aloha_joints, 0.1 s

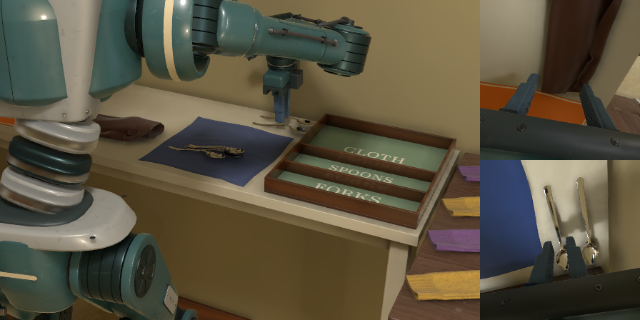R joints 63 49 -76 83 70 -79 -42, 521 -317 40, 8 -4 -100, 96 -25 8, 19. L joints 59 34 -69 94 66 -95 -48, 473 153 67, -1 0 -100, -98 21 1, 60. Torso joints 376. Base. Camera -992 -493 719, 87 16 -46, 18 -98 1
[1.037, 0.588, -1.202, 1.635, 1.144, -1.650, -0.834, 0.54, 1.106, 0.863, -1.330, 1.446, 1.214, -1.372, -0.734, 0.17, 0.376, 0.000, 0.000, 0.000]

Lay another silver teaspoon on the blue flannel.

[1.037, 0.588, -1.202, 1.634, 1.145, -1.650, -0.834, 0.54, 1.096, 0.858, -1.332, 1.435, 1.208, -1.360, -0.736, 0.17, 0.376, 0.000, 0.000, 0.000]
